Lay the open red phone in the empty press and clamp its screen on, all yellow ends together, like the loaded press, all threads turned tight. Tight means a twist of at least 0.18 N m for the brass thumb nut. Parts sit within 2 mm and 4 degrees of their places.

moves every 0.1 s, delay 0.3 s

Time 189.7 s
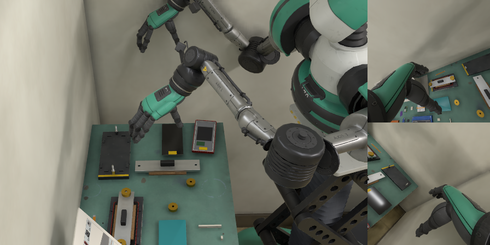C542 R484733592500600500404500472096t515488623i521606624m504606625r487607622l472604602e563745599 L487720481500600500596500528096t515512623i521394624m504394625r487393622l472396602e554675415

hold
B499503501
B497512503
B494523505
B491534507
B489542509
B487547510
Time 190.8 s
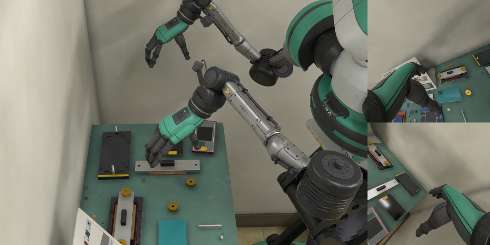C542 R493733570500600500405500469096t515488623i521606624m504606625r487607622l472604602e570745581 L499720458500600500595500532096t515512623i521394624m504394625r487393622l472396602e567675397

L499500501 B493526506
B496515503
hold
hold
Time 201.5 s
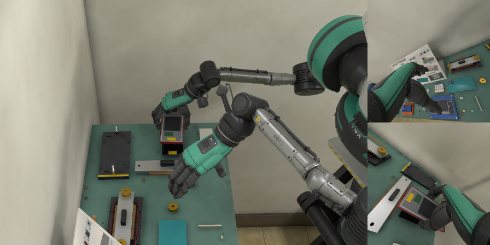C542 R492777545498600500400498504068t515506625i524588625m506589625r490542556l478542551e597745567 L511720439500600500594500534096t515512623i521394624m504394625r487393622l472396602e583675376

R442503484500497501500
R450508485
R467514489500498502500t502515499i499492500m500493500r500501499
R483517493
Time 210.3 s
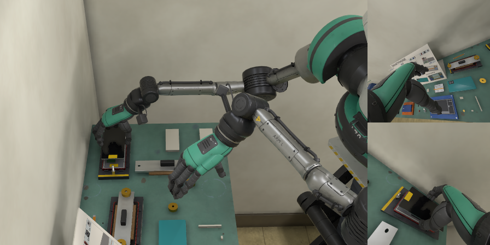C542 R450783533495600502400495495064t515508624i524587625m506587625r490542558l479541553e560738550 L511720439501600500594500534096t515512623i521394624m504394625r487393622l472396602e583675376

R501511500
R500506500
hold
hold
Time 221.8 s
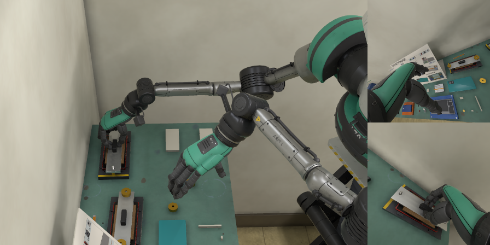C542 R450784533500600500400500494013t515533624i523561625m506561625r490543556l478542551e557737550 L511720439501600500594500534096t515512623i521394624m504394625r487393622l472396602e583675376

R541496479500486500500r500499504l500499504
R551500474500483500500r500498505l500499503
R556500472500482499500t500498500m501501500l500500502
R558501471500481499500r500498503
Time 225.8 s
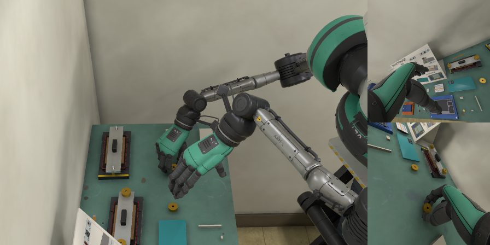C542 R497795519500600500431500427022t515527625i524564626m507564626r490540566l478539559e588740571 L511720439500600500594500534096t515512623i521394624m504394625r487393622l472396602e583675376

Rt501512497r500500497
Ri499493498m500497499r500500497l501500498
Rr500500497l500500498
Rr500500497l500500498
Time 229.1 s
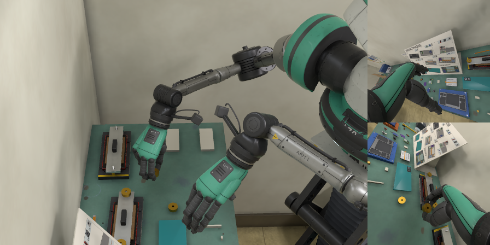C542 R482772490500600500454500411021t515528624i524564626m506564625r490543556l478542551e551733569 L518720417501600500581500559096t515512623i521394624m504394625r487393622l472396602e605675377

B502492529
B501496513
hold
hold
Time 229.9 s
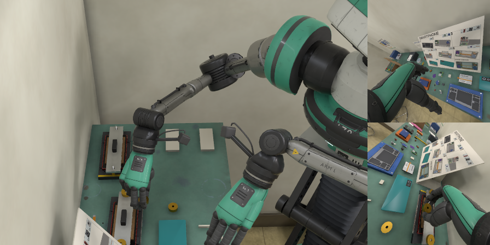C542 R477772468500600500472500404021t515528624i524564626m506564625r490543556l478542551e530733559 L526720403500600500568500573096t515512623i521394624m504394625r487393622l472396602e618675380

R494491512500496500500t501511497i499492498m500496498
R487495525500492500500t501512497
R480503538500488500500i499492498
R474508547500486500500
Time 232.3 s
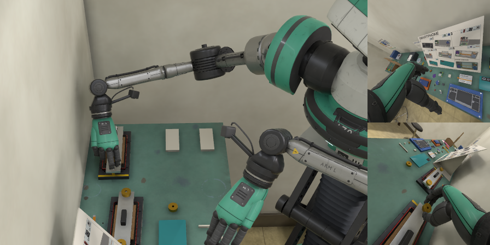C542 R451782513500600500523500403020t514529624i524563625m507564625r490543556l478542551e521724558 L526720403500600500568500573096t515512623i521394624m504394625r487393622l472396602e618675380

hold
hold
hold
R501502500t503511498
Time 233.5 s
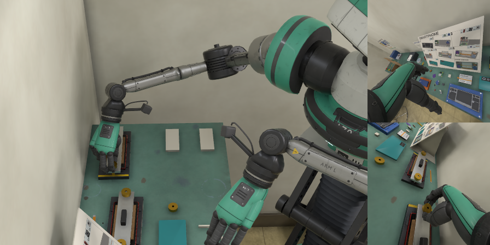C542 R451785513501600500463501407021t514528624i524563626m507564625r490543556l478542551e531728565 L526720403501600500568500573096t515512623i521394624m504394625r487393622l472396602e618675380

R501499499500501500500
Rt504511498i499493498m499497499
Rt504512497i499492498
R501498500500511500500
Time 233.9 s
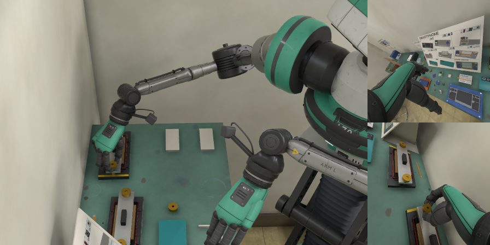C542 R451785512500600500439500421020t514528624i523563626m507564625r490543556l478542551e539731569 L526720403501600500568500573096t515512623i521394624m504394625r487393622l472396602e618675380

R501497501500531499500e515511500
R502496501500546499500
R502497501500554500500
R501497500500558501500i498490497m500495498
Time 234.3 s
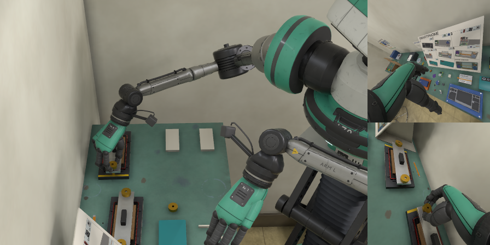C542 R451785513500600500430500429020t514528624i524563626m506564626r490543556l478542551e539731569 L526720403501600500568500573096t515512623i521394624m504394625r487393622l472396602e618675380

R501497501500561501500
R500497501500562500500t502507498i499492497m500496498
R500497501500562500500t500503500i500497500m500499500
R500497501500558500500t499500500i500501500m500502501
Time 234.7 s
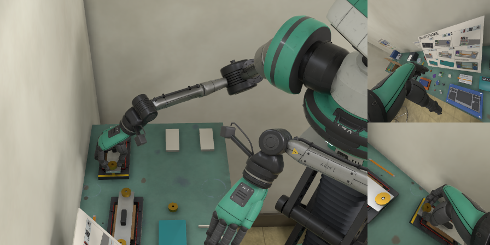C542 R451785513501600500400501499020t515530624i524565626m506565626r490543556l478542551e546741563 L526720403501600500568500573096t515512623i521394624m504394625r487393622l472396602e618675380

R501497501501537500500t499500500i500502501m500503501
R501498500501514500500t500500499i500503500m500504500
Rt500499499i500503500m500504500
Rt500498499i499504499m500504500
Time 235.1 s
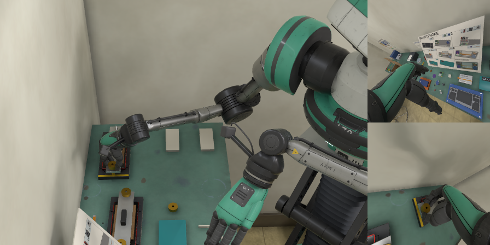C542 R451784513500600499433501574023t514527625i524565626m506565626r490543556l478542551e541751542 L526720403501600500568500573096t515512623i521394624m504394625r487393622l472396602e618675380

Rt500498500
R500500500500500500500
R499500499500487500500i500502500r500498504l500499503
R499500498500463500500i500501500
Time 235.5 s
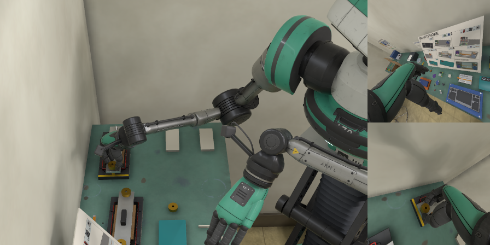C542 R452784513500600500437500577029t514525624i524569626m506569626r490543556l478542551e539751538 L526720403500600500568500573096t515512623i521394624m504394625r487393622l472396602e618675380

R500500498501445500500t501500500i500500499r500498507l501498506e518486551
R502499500501439500500m500500499
R502499501500438500500i500499500l500500503
R501499500499438500500r500500502l500500502
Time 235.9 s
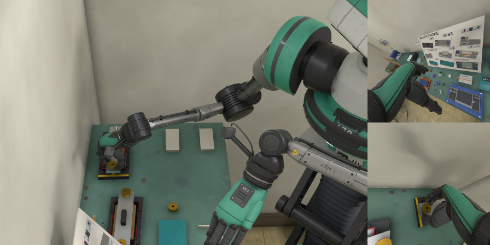C542 R451785512500600500414500552032t514524624i524571626m506570626r490541559l478541554e542750544 L526720403501600500568499573096t515512623i521394624m504394625r487393622l472396602e618675380

R500499500499440501500r500500502l500500502
R499498501499445501500
R499498502499448501500r500500502
R499498501499448500500e473484496
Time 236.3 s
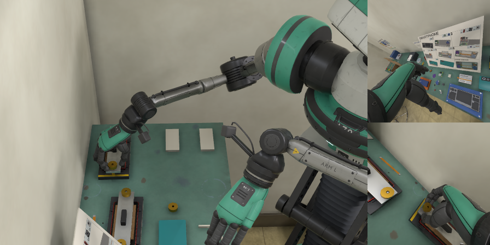C542 R452785512501600501406502465031t515524624i523570626m506570625r490541564l478540558e545739565 L526720403500600500568500573096t515512623i521394624m504394625r487393622l472396602e618675380

R499499500499447500500t500501500i500498500m500499500
R499499500499446500500t500504500i500494500m500496500
R499498501500446500500
R499498501500470500500t500504500m500496500
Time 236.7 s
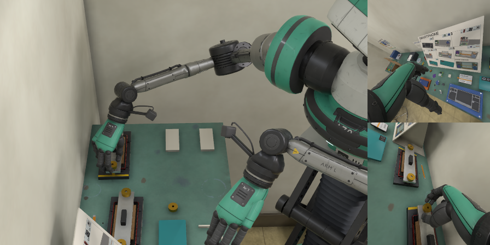C542 R452785513500600501457501410031t515524624i523570626m506570625r490541566l478540559e536728570 L526720403500600500568500573096t515512623i521394624m504394625r487393622l472396602e618675380

R500498500500511500500t500503500i500498500m500496500
R502500500500542500500i500497499m500499499r500500499
R502500501499552500500t501507498i499495498m500498499r500500497l501500498
R501499501499553500500t501510497i499495498m500496498e539519514
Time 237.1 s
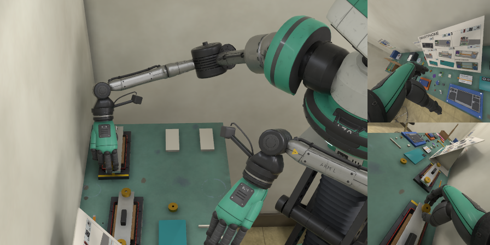C542 R451784512500600500509500400023t515527624i524565626m506566625r490541566l478540559e522723561 L526720403501600500568500573096t515512623i521394624m504394625r487393622l472396602e618675380

R499499500499553500500r500500497l501500497
R499500500499553501500i499493499m500493498r500500497e528523498
R500500500500553501500l500500498
R500499500500556500500r499500497l500500498
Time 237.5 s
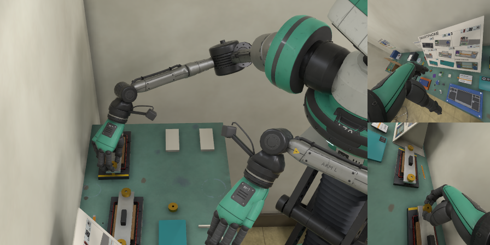C542 R452784513501600500440501420020t515531623i523564625m506567625r491541564l479540557e536728570 L526720403500600500568500573096t515512623i521394624m504394625r487393622l472396602e619675380

R499500500500559500500i499493498l500500498
R499500501500561500500r500500497l500501498
R499500501500562500500t499504499i499496499m500497499r500500499l500500499
R500500501500562500500t500501500i499500500m500501500r500500501l500500501
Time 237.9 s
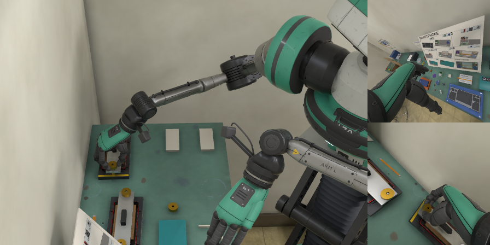C542 R451784512501600500403501476020t516531623i524564626m506567625r490540561l479540555e545738565 L526720403501600500568500573096t515512623i521394624m504394625r487393622l472396602e618675380

R500500501501539500500t499500500i500502500m500502500
R501500501501492500500t500499500i500502500m500503500
R502500502501455499500t500498500i500502500m500502500e515487545
R502498502501440500500i500502500
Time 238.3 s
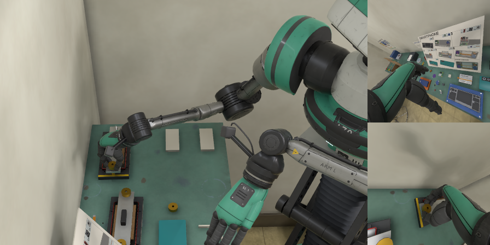C542 R451784512499600499426500567022t516529624i524564626m507567625r490540560l478540554e541750544 L526720403501600500568500573096t515512623i521394624m504394625r487393622l472396602e618675380

R501498501500437501500m500499500
R501498500500436501500m500499500
R500498499500439501500t500501500
R499497499499443501500
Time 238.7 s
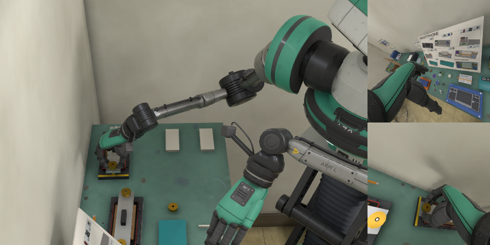C542 R452785513501600501401501513027t516527624i524568626m507570625r490540560l478540555e544746555 L526720403500600500568500573096t515512623i521394624m504394625r487393622l472396602e618675380

R499497500499447501500e478474510
R499497501499447501500
R499498500499446500500t499499501i500497500r500500505l501499504
R498497500499447500500r500500506l501499505
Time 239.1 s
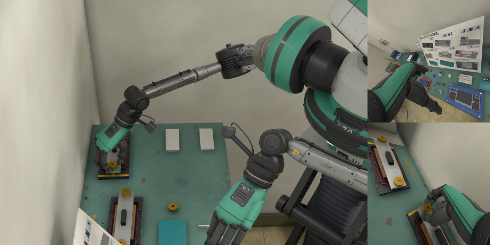C542 R451785513501600502425502434026t516528624i524568626m507569625r490540560l478540555e541731570 L526720403500600500568500573096t515512623i521394624m504394625r487393622l472396602e618675380

R498498500499448501500t499503499i500496499m500497499r500500504l500500503
R499498500499464501500t500509497i499494498m500495498r500501498l500501498
R500498500499504500500t501512497i499493498m499493498r500500497l501500497
R501499500500538500500t500510498r500500497l501501497
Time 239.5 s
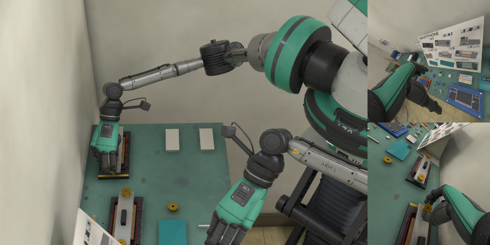C542 R451785513500600501492501400025t516527625i524566626m507569625r490540565l479539559e529725566 L526720403500600500568500573096t515512623i521394624m504394625r487393622l472396602e618675380

R501498501500551500500r500500497l501501498
R501498500499553500500l500500498e537515518
R500499499499553500500r500500497l500500498e535522508
R500499499499552500500r500500497l500500498
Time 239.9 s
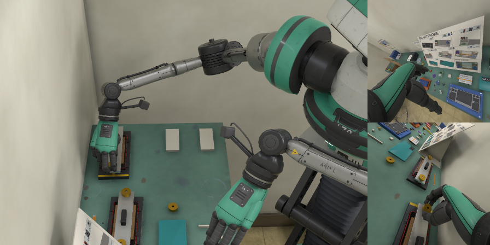C542 R451785513500600501478501402020t515530624i524564625m506566625r490540562l479540556e528724566 L526720403501600500568500573096t515512623i521394624m504394625r487393622l472396602e618675380

R500499500500553501500e522525491
R500499500500556500500r500501498l500501498
R499500500500558500500
R499500500500560500500
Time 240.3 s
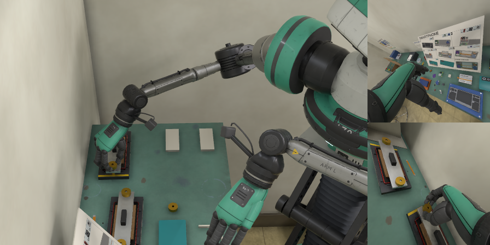C542 R451785513501600500422501437020t514530624i524564625m506567625r490540559l479540553e541731570 L526720403501600500568499573096t515512623i521394624m504394625r487393622l472396602e618675380

R499499500500562500500t501505499i499496499m500496499
R499500501500562500500t500501500i500499500m500499500
R500499500501547500500t499500500i500501500m500501500l500500501
R500499500501502500500t499499500i500502500m500502500
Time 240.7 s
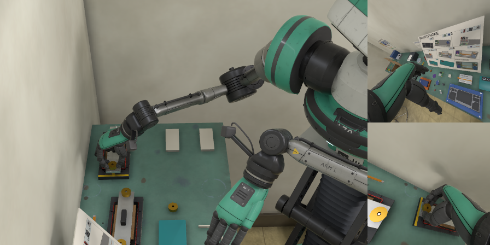C542 R451785512501600499403501526020t515530624i524564625m506566625r490541557l478541552e545744558 L526720403500600500568500573096t515512623i521394624m504394625r487393622l472396602e618675380

R501500501501460500500t500499500i500503500m500503500e513488540
R502499503501441500500t500498500
R502498502500438501500i500502500m500501500
R501499500500438501500t500499499m500499500
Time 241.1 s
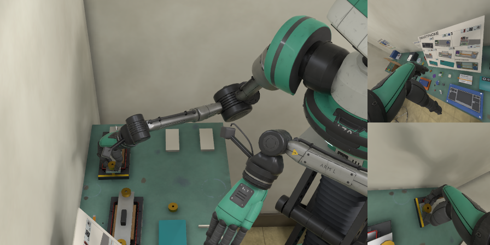C542 R451785512500600500418501557024t515528624i524565625m506568625r490541557l478541552e540750543 L526720403501600500568499573096t515512623i521394624m504394625r487393622l472396602e618675380

R500498499500440501500
R499498499499444501500
R499497500499448501500r500500501
R499497501499450501500t500499501i500501500r500500502l500500501e477481501
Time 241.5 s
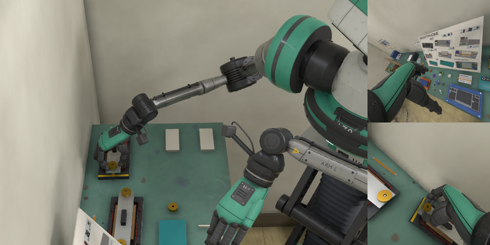C542 R452785513501600501404501474027t515527624i524568626m506569625r490541557l478541552e545739564 L526720403500600500568500573096t515512623i521394624m504394625r487393622l472396602e618675380

R499498501499449501500
R499498500499449500500t500502501i500495500m501500500r500499508l501498507
R499498500500449500500t500501500i499499500
R499498500500450501500t500506498i499496499m500497499r500500504l501499504
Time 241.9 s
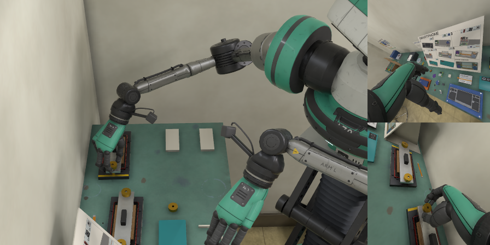C542 R452785513501600501448501415028t515526624i524568626m506569625r490541559l478541553e537727571 L526720403500600500568500573096t515512623i521394624m504394625r487393622l472396602e618675380

R499498501499465501500t500503500i500497500m500496500r500500502l500500502
R499498501t500499500m500496500
Rt499500500i500501500m500501500
Rt500505499i499499499m500499499r499500499l500500499
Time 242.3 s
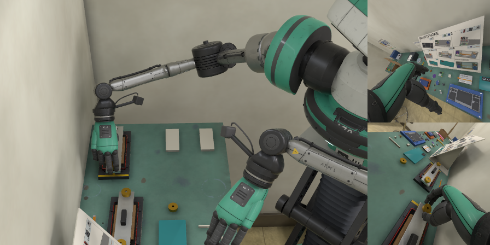C542 R451785513500600500517500402023t515529624i523565625m506567625r490540565l479539559e523723561 L526720403500600500568500573096t515512623i521394624m504394625r487393622l472396602e618675380

Rt500509498i499497499m500497499r500500497l500500497
Rt501506498m500497499l501500497
Rt500506499i500496499m500496499r500500497
R500500500i500495499r500500497l501501498
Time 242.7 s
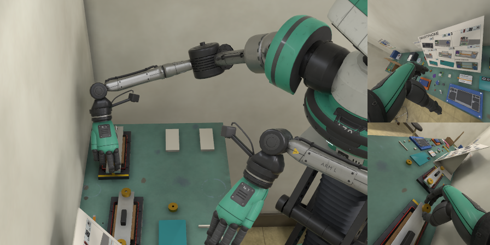C542 R451784513500600500523500403023t515529624i524565625m506567625r490540566l479539560e520722558 L526720403500600500568500573096t515512623i521394624m504394625r487393622l472396602e618675380

R500501500t500507499m500496499l500500498
Rm500496499r500500497l500500498
Rt500508498i499496499r500500497l500500498
Rt500509498i499495499m499495499l500501498
R500501500500507500500t500510497r500501497l500501498
R500501499500526499500m500495498l500501498
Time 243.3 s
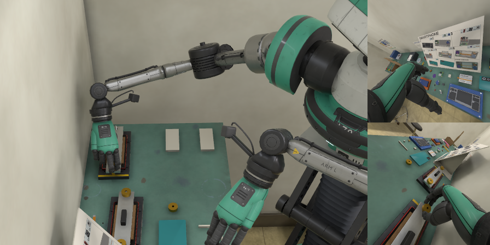C542 R451784513500600500523500403020t515530624i524564625m507566625r490540560l479540555e520722558 L526720403500600500568500573096t515512623i521394624m504394625r487393622l472396602e618675380

R500501500500543499500m500495498l500501498
R500501500500551500500r499501499
R500501499499553500500e538513522
R500501499499553500500e536521511
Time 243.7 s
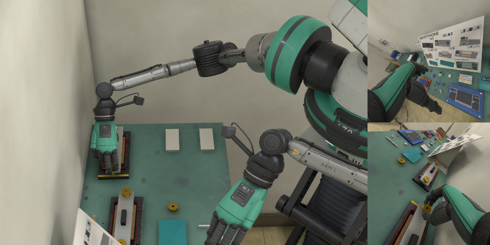C542 R451784513501600500499500400020t515530624i524563625m506565625r491541557l479541552e523723562 L526720403500600500568500573096t515512623i521394624m504394625r487393622l472396602e618675380

R500501500499552500500t502510497r500502499
R500501500500551501500e523523494
R500501500500554501500
R500501500500558500500
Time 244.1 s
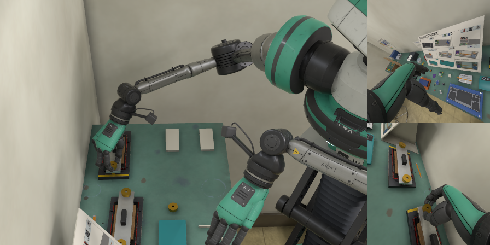C542 R451785513501600500438501422020t514530624i524563625m506566625r490541557l478541551e537728571 L526720403501600500568500573096t515512623i521394624m504394625r487393622l472396602e618675380

R499501500500561500500
R499501500500562500500t501507499i499496499m500496499
R499502500500562500500t500503500i500499500m500499500
R499501500500554500500t499500500i500501500m500501500
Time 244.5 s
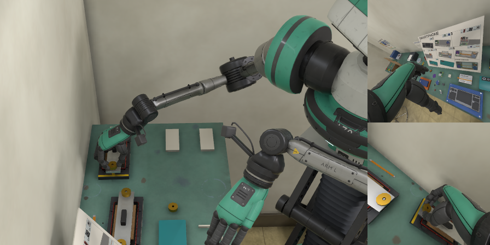C542 R451785512501600500400501499020t515531624i524564626m506566625r490543556l478541551e545739564 L526720403500600500568500573096t515512623i521394624m504394625r487393622l472396602e618675380

R500501501501513500500t500499499i500502500m500502500e494502489
R501501501501468500500t500499499i500503500m500502500
R502500502501444500500t500498500i500503500m500502500
R502498502501438500500m500501500
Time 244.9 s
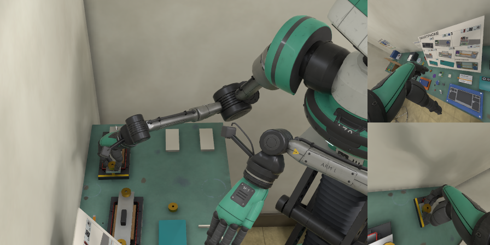C542 R451785511500600499428500569022t514529624i524564626m506567625r490543556l478541551e540749543 L526720403500600500568500573096t515512623i521394624m504394625r487393622l472396602e618675380

R501498501500439501500e505466548
R500498499499441501500m500499500
R499498500499444501500
R499498501499448501500e482471514
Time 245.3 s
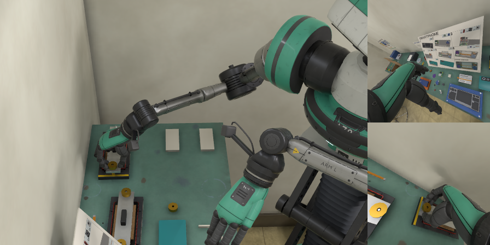C542 R451785513501600501400501499027t515527624i524568626m506569625r490543556l478541551e544743559 L526720403500600500568500573096t515512623i521394624m504394625r487393622l472396602e618675380

R499498501500450501500i500501500r500499501l500500501
R499498501500450500500
R499498500499449500500t501502500i500496500m500498500r500497510l501498508
R499498500499448500500t501504500m500495500
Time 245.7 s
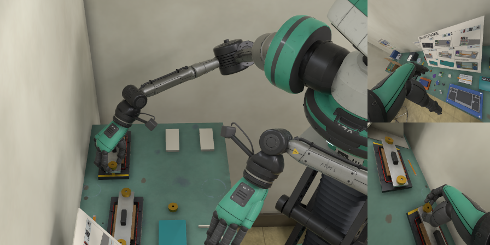C542 R451785513501600501424501435027t514527624i524568626m506568625r490543556l478541551e540728572 L526720403500600500568500573096t515512623i521394624m504394625r487393622l472396602e618675380

R499499500500449500500t501501500i499498500m500499500r500499507
R499498501500475500500t500505499i499498499m500498499r500501501l500500501
R500498500499515500500t500509498i499497499m500497498r500500497l500500497
R502500500500542500500t500507498r500500497
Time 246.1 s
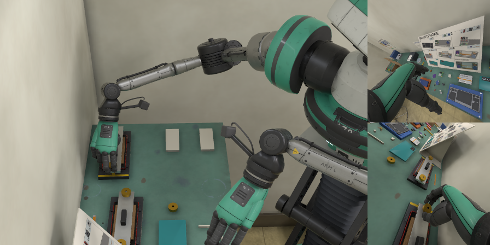C542 R451785513500600500498500400023t515528624i524565626m506567626r490540565l479539558e527723565 L526720403500600500568500573096t515512623i521394624m504394625r487393622l472396602e618675380

R501499500500551500500t501507498m500497499r500500497e536507528
R501500499499553500500t502508498i499496499m500495499r500500497l501501498e537516518
R500500499499552501500t503508498i499495498m500494498l501501498e534520509
R500499499499550501500t503509498r500500497l501501498
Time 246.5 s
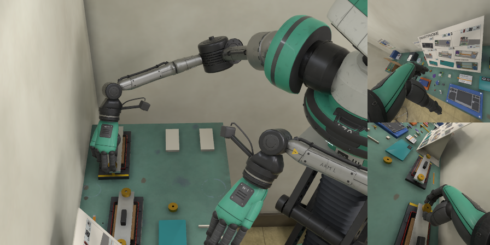C542 R451785513501600501483501401021t514530624i524565625m506566625r490540563l479539557e528722567 L526720403501600500568499573096t515512623i521394624m504394625r487393622l472396602e618675380

R500500499500551500500r500501497l500500498
R500500499500555500500l500500498e514533479
R500500499500559500500r500501498l500500498
R500500499500561501500
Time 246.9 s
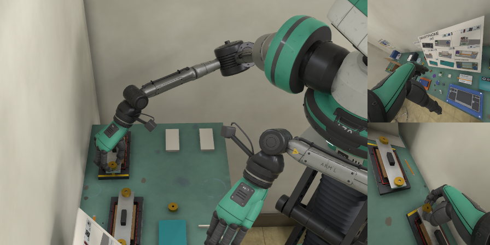C542 R451785513501600500416501446021t515530624i523565625m507566625r490540560l479541554e541729571 L526720403501600500568500573096t515512623i521394624m504394625r487393622l472396602e618675380

R499500499501562500500t501505499i500497499m500497499
R499500500501563500500t500501500i500499500m500499500r500500501l500500501
R499499499501544500500t500499500i500501500m500501500
R500499499501498500500t500499500i500502500m500502500e499497503
